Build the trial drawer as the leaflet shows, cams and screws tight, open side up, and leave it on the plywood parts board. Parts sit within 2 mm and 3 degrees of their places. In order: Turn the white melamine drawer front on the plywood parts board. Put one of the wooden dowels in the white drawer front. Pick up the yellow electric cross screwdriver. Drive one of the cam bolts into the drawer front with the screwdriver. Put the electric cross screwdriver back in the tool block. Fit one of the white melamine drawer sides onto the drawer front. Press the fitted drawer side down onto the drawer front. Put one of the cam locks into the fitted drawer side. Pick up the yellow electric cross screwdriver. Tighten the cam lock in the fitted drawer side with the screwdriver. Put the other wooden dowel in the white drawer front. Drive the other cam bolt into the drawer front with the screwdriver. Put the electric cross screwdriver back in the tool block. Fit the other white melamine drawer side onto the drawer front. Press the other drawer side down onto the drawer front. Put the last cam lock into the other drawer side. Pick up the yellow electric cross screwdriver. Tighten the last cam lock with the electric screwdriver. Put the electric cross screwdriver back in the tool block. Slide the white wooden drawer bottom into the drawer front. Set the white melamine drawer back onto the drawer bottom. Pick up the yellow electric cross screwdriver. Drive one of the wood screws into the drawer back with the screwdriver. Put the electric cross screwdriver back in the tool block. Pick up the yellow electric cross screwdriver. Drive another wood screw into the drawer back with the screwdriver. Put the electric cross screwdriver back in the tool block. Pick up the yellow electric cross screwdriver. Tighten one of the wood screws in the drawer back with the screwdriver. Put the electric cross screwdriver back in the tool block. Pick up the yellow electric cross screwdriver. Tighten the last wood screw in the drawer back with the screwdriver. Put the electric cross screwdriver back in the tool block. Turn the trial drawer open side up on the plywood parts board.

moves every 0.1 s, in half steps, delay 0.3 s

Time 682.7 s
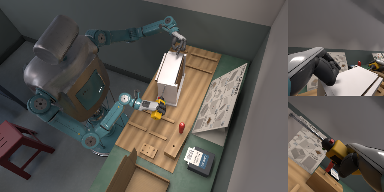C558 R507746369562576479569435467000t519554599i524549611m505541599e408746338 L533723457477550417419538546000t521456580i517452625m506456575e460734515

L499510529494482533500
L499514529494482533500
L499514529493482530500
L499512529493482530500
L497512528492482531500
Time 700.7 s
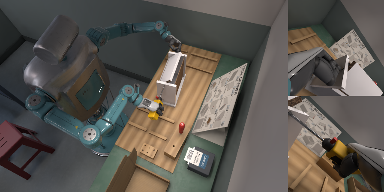C558 R500749370531594487583466455000t518554599i524549611m505541599e424709326 L534740471497515401412452496000t521456580i518453624m506456575e442731530

hold
Li500499500
R499496502
Li499498501
Li499497501
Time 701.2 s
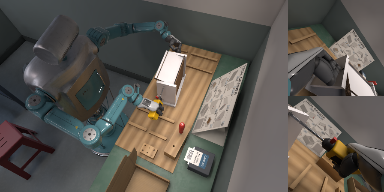C558 R500748370531594487583466456000t518554599i524549611m505541599e424708326 L534739471496515401412452496000t521456580i517451625m506456575e442731529

R500498503 L498500496
R502500504 L499502494i500499500
R503500507 L497502493
L497502490
R501498508 Li499497501
Li500503499
Li500504499
hold
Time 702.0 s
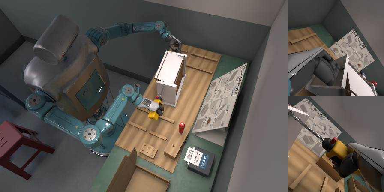C558 R500749370531594487583466456000t518554599i524549611m505541599e424709326 L534740471497515401412452496000t521456580i517450625m506456575e442731529

R499496504 L498500496
R499496502 L498500499i500503499
R499496502 L498500499
R499496502 Li500503498
hold
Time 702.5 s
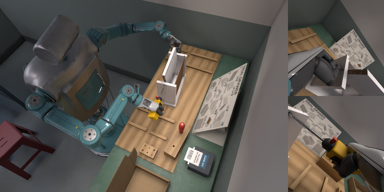C558 R500749370531594487583466456000t518554599i524549611m505541599e424709326 L534740471497515401412452496000t521456580i517451625m506456575e442731529

Li501504498
Li499498500
R500498503 Li500502499
R501498506 L496500495i499498501
L497500493i501505499
R503500507 L497500490i500501500
Li501505498
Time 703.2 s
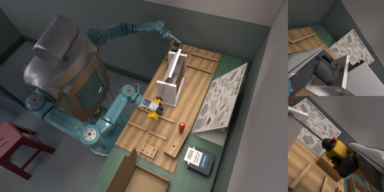C558 R500748370531594487583466456000t518554599i524549611m505541599e424708326 L534740471496515401412452496000t521456580i517452624m506456575e442731529

Li501507497
R500496507 Li501506497
Re505490506 L497498493i501506497
R499496504 L496498495i501507497
R498496503 L496498499i501506498
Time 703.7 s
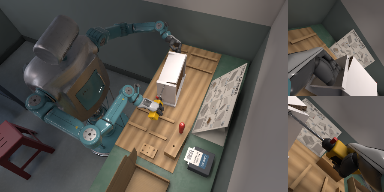C558 R500749370531594487583466456000t518554599i524549611m505541599e424709326 L534740471497515401412452495000t521456580i518454624m506456575e442731529

R499496502 L497498500i501506498
R499496502 Li501506497
R499498502499500502500
Li501503498
Li500500499
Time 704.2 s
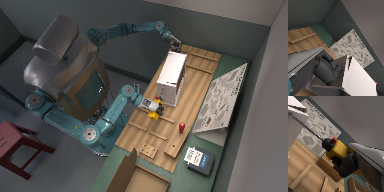C558 R500748370532594487583466456000t518554599i524549611m505541599e424708326 L534740471496515401412452496000t521456580i518459622m506456575e442731529

L500500500i500499500
R499498502500500503500 L500500503
R497498500501500508500 L500500503
R496498502504500515500 Li499496503
R494498501506500516500 Li498493504
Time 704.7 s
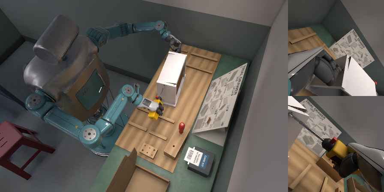C558 R500748370531594487583466456000t518554599i524549611m505541599e424708326 L534740471496515401412452496000t521456580i519462620m506456575e442731529

R494498501507500517500 Li498493504
R496498502506500516500 Li499495502
R496498502506500516500
R495498504505500513500
R496496502503500512500
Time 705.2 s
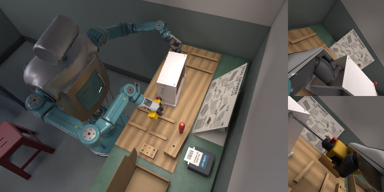C558 R498749371520598491587478455000t518554599i524549611m505541599e425707326 L534740471496515401412452496000t521456580i518454624m506456575e442731529

hold
hold
hold
R500500503 L498500496
R501500506 L499500492
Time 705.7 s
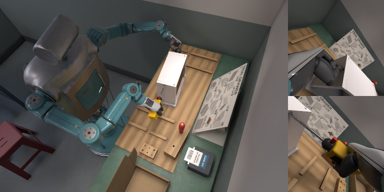C558 R497748371509599495588490455000t518554599i524549611m505541599e425706327 L534740471496515401412452496000t521456580i517452625m506456575e442731529

R503500507 L497500490e499494504
R503500510 L497500490
L495500489
R502500511 L497502488
L495502487
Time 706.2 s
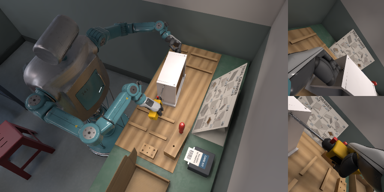C558 R497749371509599495588489454000t518554599i524549611m505541599e425706327 L534740471497515401412452496000t521456580i517452625m506456575e442731530

R503498512 L494502484
R502498514
L494502484
R501498516 L493502483
R504498515
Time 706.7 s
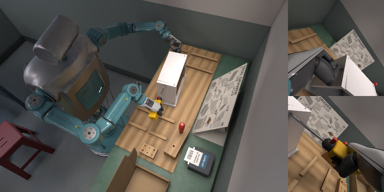C558 R498749371510599496588489454000t518554599i524549611m505541599e425707327 L534739470498515401412452495000t521456580i517452625m506456575e442731530

L494502481i500501500
R503498517 L492502480
hold
hold
hold
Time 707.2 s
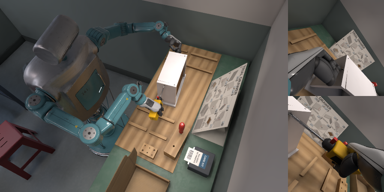C558 R498749371510599496588489454000t518554599i524549611m505541599e425707327 L534739470498515401412452495000t521456580i517452625m506456575e442731530

R501498516
Li500502499
hold
Li500503499
hold
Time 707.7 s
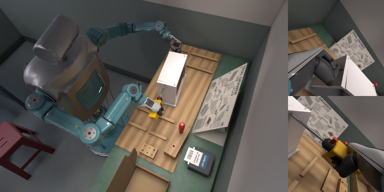C558 R498749372511599496588489454000t518554599i524549611m505541599e425707327 L534739470498515401412452495000t521456580i517451625m506456575e442731530

Li501503499
hold
R503498517 L492502480
L492502477i500503499
R502498518 L490502476
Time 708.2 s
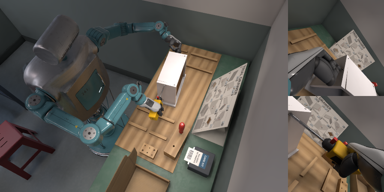C558 R498749372511599496588489454000t518554599i524549611m505541599e425707327 L534739470498515401412452495000t521456580i517452625m506456575e442731530

R503498520e512488521 Li500504499
Re512488521 L490504476
hold
Li500502499
hold
Li500502499
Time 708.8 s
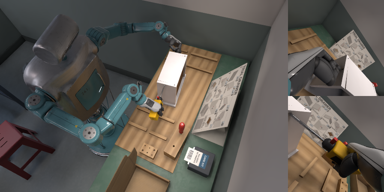C558 R498749372511599496588488453000t518554599i524549611m505541599e425706327 L534739470499515401412453494000t521456580i517452625m506456575e442730530

hold
Li500502499
hold
hold
hold
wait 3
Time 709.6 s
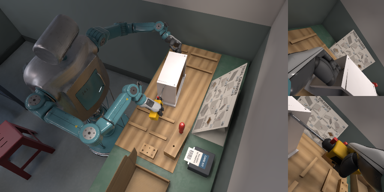C558 R498750372511599496588488454000t518554599i524549611m505542599e425707327 L534740470498515401412452494000t521456580i517454624m506456575e442730530

R502498521 L489500475i500501500
hold
L489502475i500501500
Li500501500
hold
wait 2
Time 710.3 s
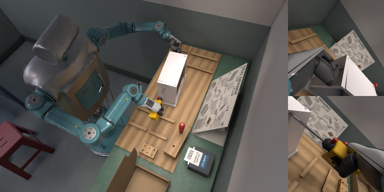C558 R498750372512599496588488453000t518554599i524549611m505542599e425707327 L534739470499515401412453494000t521456580i517452625m506456575e442730530

hold
hold
hold
hold
R499496519 L488504479
R498494516 L490504483
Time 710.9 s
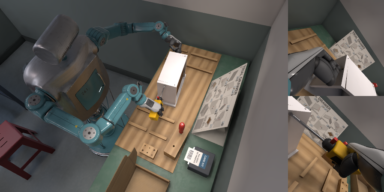C558 R498750372512599496588488453000t518554599i524549611m505542599e425707327 L534739470499515401412453494000t521456580i517451625m506456575e442730530

R499494512 L492504487
R500494507 L496502492i500501499
R499494504 L496500495
R497494500 L498500499
R497494498 L499500504i500499500
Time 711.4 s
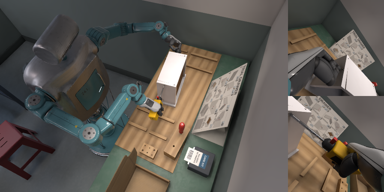C558 R498749372511599496588489454000t518554599i524549611m505541599e425706327 L534740470498515401412452495000t521456580i517452625m506456575e442731530

R496494492 L501500508i500499500
R493496485 L502498514
R492498480 L503498517
R490498473 L503498520
R489498470 L505498521
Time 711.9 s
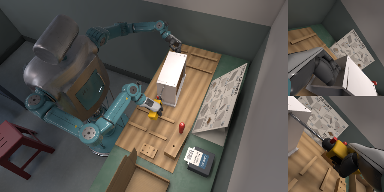C558 R497748371509599495588489455000t518554599i524549611m505541599e425706327 L534740472496515401412452496000t521456580i518454624m506456575e442730530

R492498480 L502498514
hold
hold
hold
R514486488480490498500e508476506 L489478505513512482500
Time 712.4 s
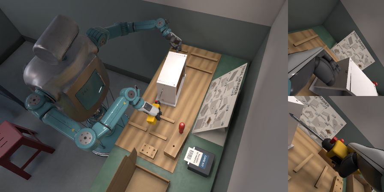C558 R495748365509599495588490455000t518554599i524549611m505541599e422706322 L535739476496515401412452496000t521456580i518455624m506456575e443730530

R529474477459480495500e515460510 L479454509526522464500
R535466471449476493500e515458513 L475446511530528458500
R534470473449476493500e511466513 L474452509530528458500
R534470470449476493500e507468510 L477462501529528457500
R534470470450476494500e505472506 L481472496529528457500
R535472468451476492500e502474501 L484480491527528455500
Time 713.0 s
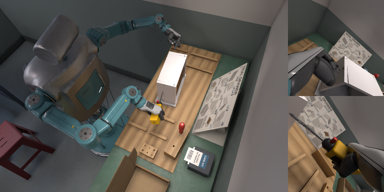C558 R500744360514595472593478469000t518554599i524549611m505541599e424700323 L531732478488531406404471502000t521456580i518455624m506456575e443728531

R533472467451476492500e500476500 L487484488527528455500
R531468463450476491500e498472499 L485486487527530455500
R529466459449476493500 L485486487527530455500
R527460453450476494500 L485488487527528455500
R524458446451476492500 L485490487527528455500
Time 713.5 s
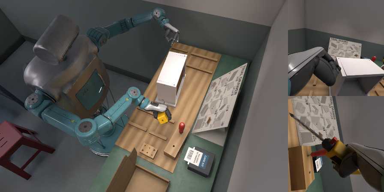C558 R510736350529572437594465504000t518554599i524549611m505541599e426692325 L526726477485560422403508525000t521456580i518455624m506456575e444726532

R522460442451476492500 L483490486527528455500
R524470439450476494500 L487494483526526457500
R530490438453478493500e485496480 L492504480525520459500
R531512439456478493500e492510487 L497514476525516461500
R529524449462480495500e493534485 L500520476520510468500
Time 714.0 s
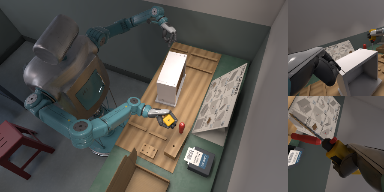C558 R518725336550534420586470541000t518554599i524549611m505541599e422686321 L523724474497582443423535554000t521456580i518455624m506456575e445726531

R522526459471486496500e492542487 L502518480515506476500
R512518477484492498500e496532492 L501512488507502487500
R503506492
hold
L500498500
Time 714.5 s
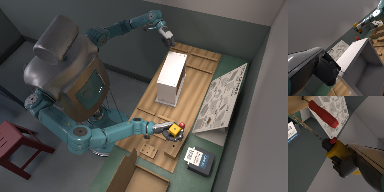C558 R526726322565500424576486564000t518554599i524549611m505541599e420691317 L523728469518590460444543571000t521456580i518455624m506456575e444728530

R500500500
R499508502 L501504498
R497518505501500498500 L504510498
R496522502 L504510498
R498518499 L501508498
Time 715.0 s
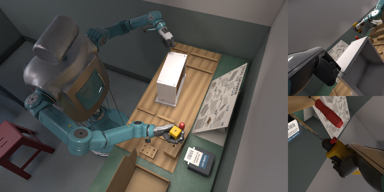C558 R527727321566498425575487565000t518554599i524549611m505541599e419692316 L523728468520590460445544571000t521456580i518455624m506456575e444729530

R500514500 L498508499
R500510500 L498510499
R499508502 L500510500
R500508500 L501510498
R500506500 L501510498
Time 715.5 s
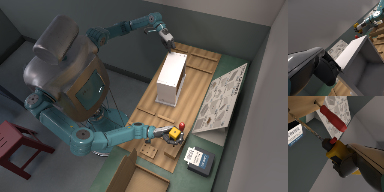C558 R526732321566497425574487565000t518554599i524549611m505541599e420696317 L523731468520590460445544571000t521456580i518455624m506456575e444730530

R502504501 L500512500
L500512500
hold
hold
Li499497501
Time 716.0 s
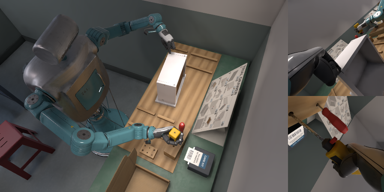C558 R526734321566497425574487565000t518554599i524549611m505541599e420698317 L523731468520589460445544571000t521456580i518455624m506456575e443730529

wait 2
Li499497501
Li499496501
hold
Li499496501
R502500501
R502508501 L501514498i499495501
R502516501 L501516498
R502520501e497520500 L501518498i499494502
R502520501e497528498 L502520497
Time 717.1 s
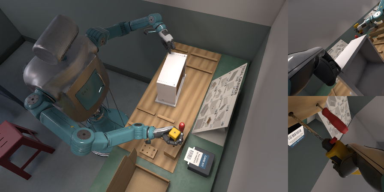C558 R526734321566497425574487565000t518554599i524549611m505541599e420698317 L523731468520589460445544571000t521456580i518454624m506456575e443731529

R503532500e499526502 Li499494502
R503542500 L505522496i499495501
R504536501 L505522496503502502500
R502530501
R502528501 Li499494502
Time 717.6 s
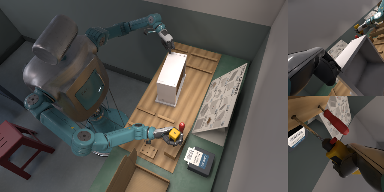C558 R526738322566498425575487565000t518554599i524549611m505541599e420703317 L523732468521589459445545571000t521456580i517452625m506456575e443731529

R503526500 Li499494502
R503520500e497524505
R503516500e494522501 Li499495501
hold
R503504500
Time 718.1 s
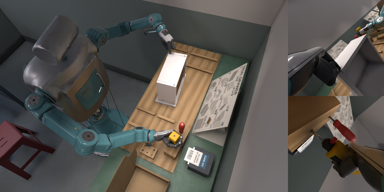C558 R526746322566497425574487565000t518554599i524549611m505541599e420709320 L523732468521589460446545571000t521456580i517452625m506456575e443731529

Li499498500
hold
Li500500501
hold
Li500501500
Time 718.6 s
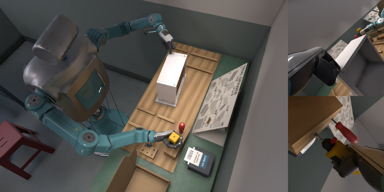C558 R526748322566497425574487565000t518554599i524549611m505541599e419712320 L523732468521589459446545571000t521456580i517449625m506456575e443731529

R504502501 Li500501500
Li500502500
hold
R503500500 Li500501500
hold
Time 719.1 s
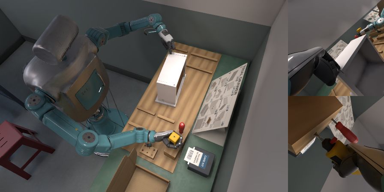C558 R526748321566497425574487565000t518554599i524549611m505541599e419712320 L523732468521589459446545571000t521456580i517449625m506456575e443731529

R503502500500500500500t503512491i496493495m500494493 L501516498i500502500
Rt501500500i500499500m499500500 L500510500i500503499
Rt501499500i501500500m499501500 L500502500
Rt501499501i501501500m499502501 L499494502502500501500i500503499
Rt500499501 L499484502i500503499
Rt499497503i501503501m500504502 L499478502i500504499
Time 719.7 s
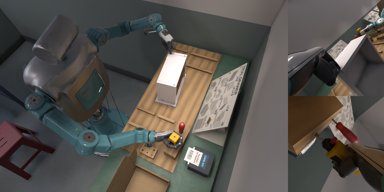C558 R526749321566497425574487566000t518553599i524550612m505542599e419712320 L523732468520589460446545571000t521456580i517449625m506456575e443731529

Rt499479517i502519509m500524517 L500472500i500501500
Rt497455524i499535512m499540523 L502464501e510474510
Rt494447519i493538509m497542520 L500468500
R500500500t497460509i496520504m497522507 L500484500
Rt499488502i496505501m500508503
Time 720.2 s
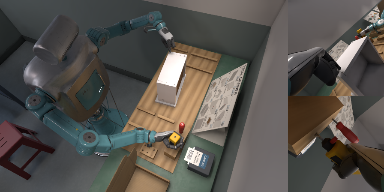C558 R527748321566497425574487565000t519549603i527556615m505548604e419712320 L523727468520590460446544572000t521456580i517453624m506456575e445728530

Rt501504500m501501501
Rt500508500i498498500
Rm500501500
Rt500501500
R498500499
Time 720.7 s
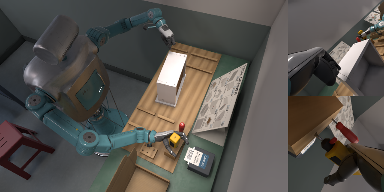C558 R527748322566497425574487566070t515502624i522588625m504586625e419712320 L523723468520590460446544572000t521456580i517453624m506456575e446725531

hold
hold
hold
hold
Lt500500505i499493502m500500502
Lt499505525i499476505m500497518
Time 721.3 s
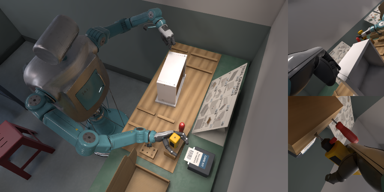C558 R526748321566497425574487566066t515506624i521587625m504587625e419712320 L523723468520590460446544572000t521456580i517453624m506456575e446725531

Lt496527542i500459504m498481539
Lt495551538i502454499m498449547
Lt496549521i505464496m498445534
Lt498534502i504477495m500461514
Lt499515497m501478500
Li501493498
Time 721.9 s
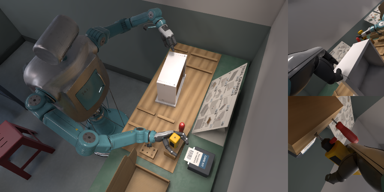C558 R526748321566497425574487565066t515506624i521587625m504587625e419712320 L523723468520590460446544572033t517477621i517417629m504440613e446725531

hold
hold
R499500502e495508497
Re487522493
Re481534492
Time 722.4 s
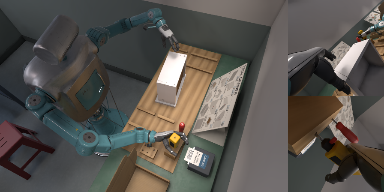C558 R526748321566497425574487565066t515506624i521587625m504587625e419712320 L523723468520590460446544572096t515512623i521396625m504395625e446725531

Re479538495
Re480540498
Re480540500
Re480540503
R491500509e479538502 Lt500492501i500503501m500504500
